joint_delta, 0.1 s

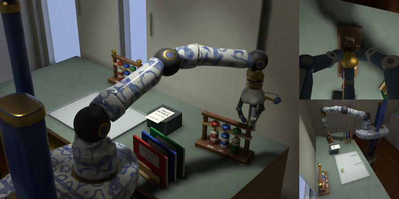R joints -3 69 -61 52 56 82 157, 645 -207 185, 1 0 -100, -95 33 -1, 24, tips 0 -19 147, 17 11 146, -18 11 147. Torso joints 572. Base. Camera -580 -876 1029, 62 61 -49, 70 -72 -1

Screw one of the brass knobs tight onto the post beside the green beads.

R506493520497482495376502t500498500i501500500m499500500 B500500500
